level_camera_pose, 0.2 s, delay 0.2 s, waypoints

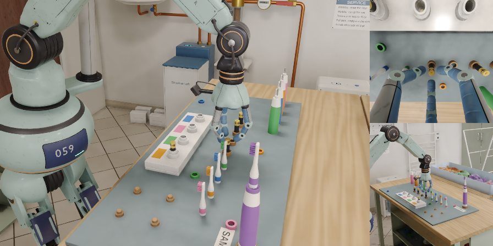R 112 418 796, 0 100 0, 76 0 64, 27, tips 0 -22 147, 19 11 146, -19 11 146. Base. Camera 486, 0 43 90, 100 0 0
R528604449500600500576500564027t500500500i500500500m500500500 B500500500

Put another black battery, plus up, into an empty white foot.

R528607449500600500576500564015t500509500i494497501m505497501
